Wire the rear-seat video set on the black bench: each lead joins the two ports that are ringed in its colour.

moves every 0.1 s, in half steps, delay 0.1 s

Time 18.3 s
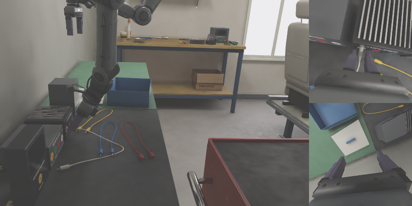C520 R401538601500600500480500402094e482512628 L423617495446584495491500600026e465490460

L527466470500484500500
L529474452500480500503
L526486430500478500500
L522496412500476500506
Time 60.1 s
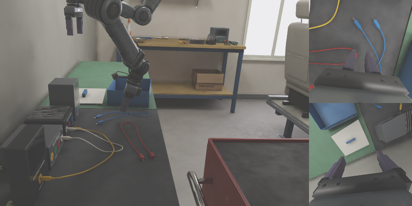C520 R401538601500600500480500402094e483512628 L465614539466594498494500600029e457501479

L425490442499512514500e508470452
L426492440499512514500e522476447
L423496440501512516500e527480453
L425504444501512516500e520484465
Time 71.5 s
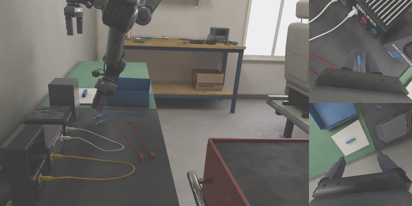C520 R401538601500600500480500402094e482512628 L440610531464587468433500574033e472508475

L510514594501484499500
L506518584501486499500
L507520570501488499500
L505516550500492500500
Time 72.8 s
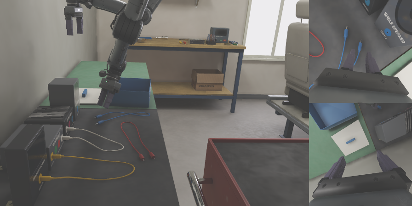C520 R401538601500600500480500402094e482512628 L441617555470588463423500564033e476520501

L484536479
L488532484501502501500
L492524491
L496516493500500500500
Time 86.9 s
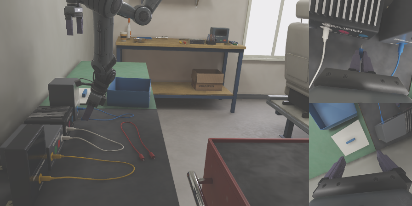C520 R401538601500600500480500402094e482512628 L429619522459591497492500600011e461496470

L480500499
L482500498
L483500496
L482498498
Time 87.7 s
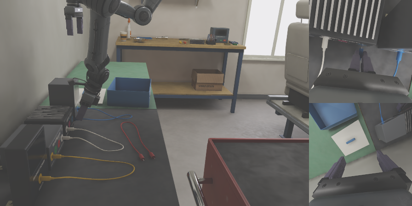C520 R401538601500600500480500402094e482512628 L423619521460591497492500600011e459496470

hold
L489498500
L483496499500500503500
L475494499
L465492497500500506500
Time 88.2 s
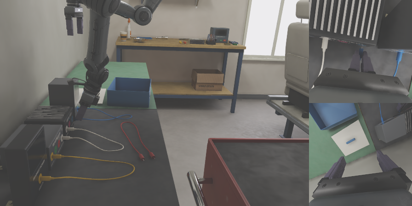C520 R401539601500600500480500402094e482512628 L422619521460592497492500600011e459496471

L462492497
L453488497
L451488496500498508500
L448486496
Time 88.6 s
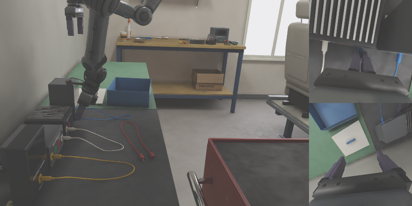C520 R402539601500600500480500402094e483512628 L421618521462592497493500600011e458495471

L453486497
hold
hold
L468492497
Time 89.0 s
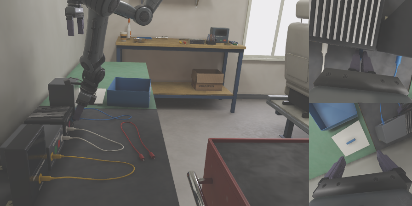C520 R402539601501600500480500402094e483512628 L419618521462592497493500600011e458495471

L480496499500498508500
L492498500500498506500
L501502501500498503516
L504502502
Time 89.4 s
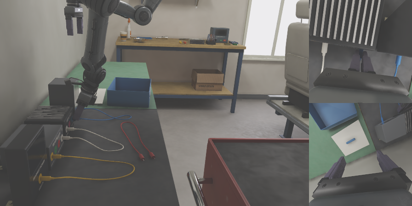C520 R401538601500600500480500402094e482512628 L419618521460592497493500600011e458496471

hold
hold
hold
hold
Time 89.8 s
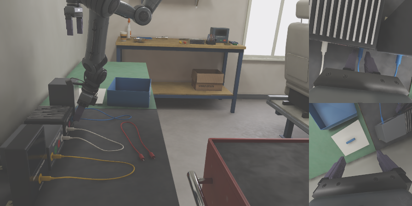C520 R401538601500600500480500402094e482512628 L420619521459591497492500600027e459496471

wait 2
L506494500500498500500
L510484499500494500500
L517472498500488500500
L524464497500482500500
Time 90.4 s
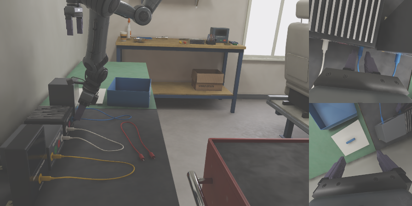C520 R401538601500600500480500402094e482512628 L421617521459591496490500600027e459495470

L534466493500474500500
L540470485500470503500
L543482476500468503500
L545494467499466501500
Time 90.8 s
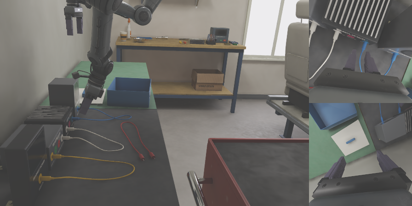C520 R401538601500600500480500402094e482512628 L428610519460591489472500596027e463494465

L545500464497464503500
L546502461498464504503
L547502462500464503500
L546502461497464503500
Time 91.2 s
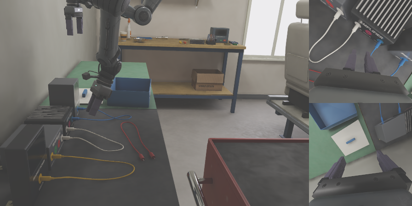C520 R401538601500600500480500402094e482512628 L438609512463590477448500585027e469495462

L546502461497464503500
L547502462497464503500
L546502461497466503500
L545502464499466501500
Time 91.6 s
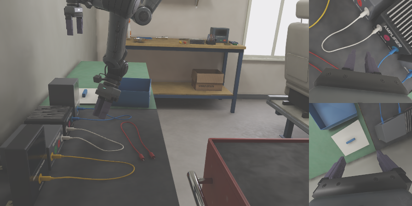C520 R401538601500600500480500402094e482512628 L448609503469589466426500568030e476496459

L547502462497464500500
L547502462496464501500
L547502462497464503503
L546502461497464503500
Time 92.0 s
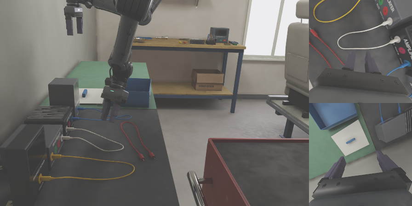C520 R401538601500600500480500402094e482512628 L459610495478588457411500545030e486498456

L546502461497464500500
L547502462497466500500
L547502462496464501500
L545502464496464501504
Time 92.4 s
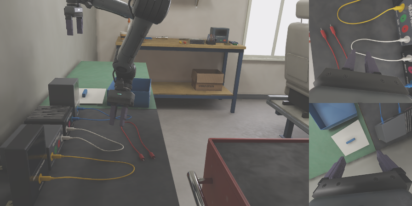C520 R401538601500600500480500402094e482512628 L469610486490587451402500520030e498499454

L547504462497466500500
L546506461497466500500
L546510461496464498500
L547516462496464498500
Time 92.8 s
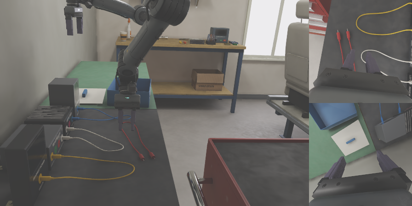C520 R401538601500600500480500402094e482512628 L479611478503586448400500493034e511500455

L542518466497468500500
L534516472497474500500
L523512481497482500500
L515508489500488500500
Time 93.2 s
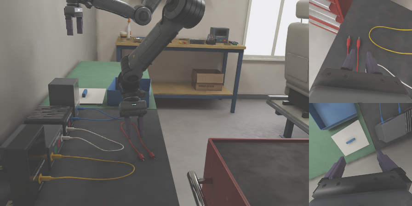C520 R401538601500600500480500402094e482512628 L488614470517584449405500469034e522501459

L507504493500494500500
hold
hold
hold
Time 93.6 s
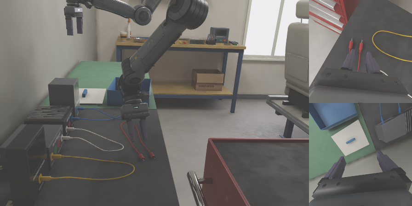C520 R401538601500600500480500402094e482512628 L490616469520584449407500463034e523502460

hold
hold
L497500500
hold
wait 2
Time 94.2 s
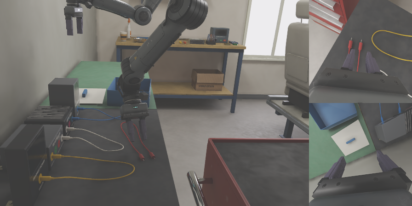C520 R401538601500600500480500402094e482512628 L490616469520584449407500463034e523502460

L503504494500500500489
L505510487
L506518480500502500500
L510524475
L511528476
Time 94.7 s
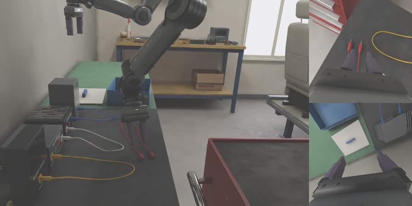C520 R401538601500600500480500402094e482512628 L491618466519584449407500464034e522502459

L508528479
L505526487
L503524492
L502518496
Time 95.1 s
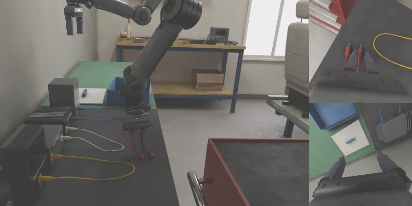C520 R401538601500600500480500402094e482512628 L493624462519584449407500464023e519502459

L502510496
hold
hold
L500500500500500500477
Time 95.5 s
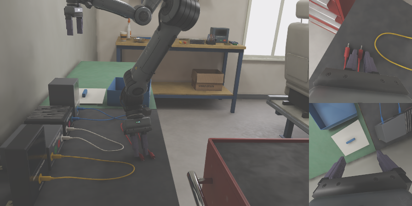C520 R401538601500600500480500402094e482512628 L493627461519584449407500464023e518503460

hold
hold
hold
hold
hold
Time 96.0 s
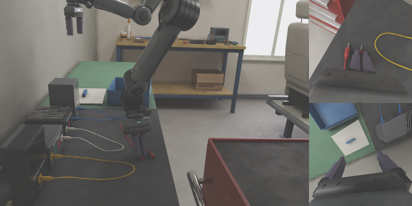C520 R401538601500600500480500402094e482512628 L493627461519584449407500464011e518503460

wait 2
L500494500500504500500
L499484501500508500500
L493468504500516500500
L485456511500522500500
L474446519500528500500
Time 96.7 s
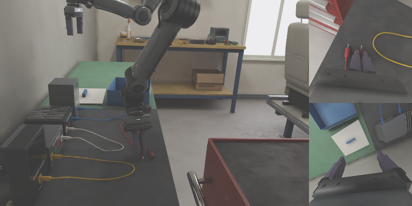C520 R401538601500600500480500402094e482512628 L492623461516584448404500471011e517501457

L463440528500534500500
L455448536500538500500
L449464539499538499500
L447480540500538500500
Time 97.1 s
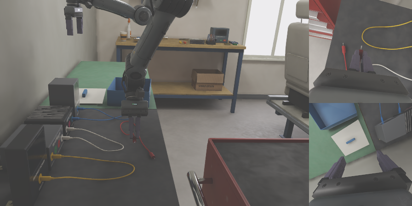C520 R401538601500600500480500402094e482512628 L485611467502584446400500495011e511493450

L449492542500538500500
L449500539500538500500
L449504542500538500500
L449502539500538500500
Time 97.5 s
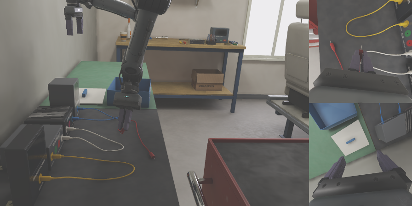C520 R401538601500600500480500402094e482512628 L473608476487584447403500524011e496493450

L449502539501538499500
L449504539501538499500
L450504540500538500500
L450502540500538500500
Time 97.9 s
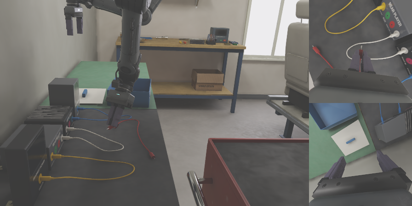C520 R401538601500600500480500402094e482512628 L462609485472584453414500551011e483493453

L450502540500538500500
L450502540500538500500
L449502542500540500500
L447504540500538500500
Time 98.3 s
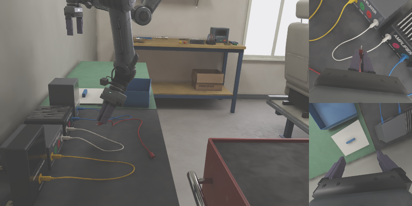C520 R401538601500600500480500402094e482512628 L451609493460584463432500574011e471492458

L449504539500538500500
L450504540500538500500
L450504538500538500500
L452512531501538499500
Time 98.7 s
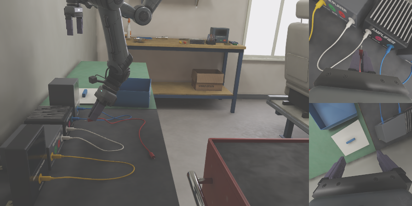C520 R401538601500600500480500402094e482512628 L439610502451584476457500590011e463491463

L457520521501536499500
L464526511500532500500
L473528506501526501500
L482522501501518501500
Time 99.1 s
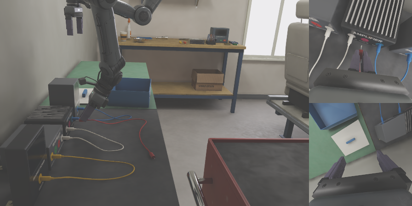C520 R401538601500600500480500402094e482512628 L429614507446584490483500598011e458491466

L489514500500512500500e504506502
Le507504496
hold
L500500500
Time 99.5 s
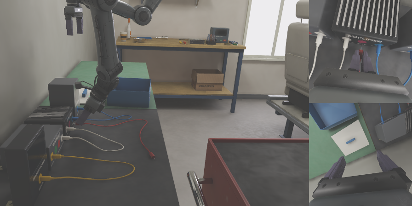C520 R401538601500600500480500402094e482512628 L427618507446584496493500600011e458492468

hold
hold
L497502500
L492502500
L486502499
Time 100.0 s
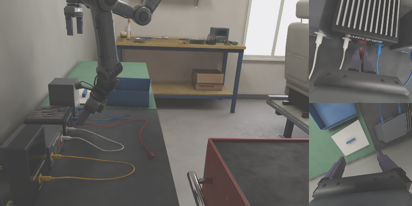C520 R401538601500600500480500402094e482512628 L426618507445584496492500600011e458493468

L482500498
L480500496
L479498498
L476496498
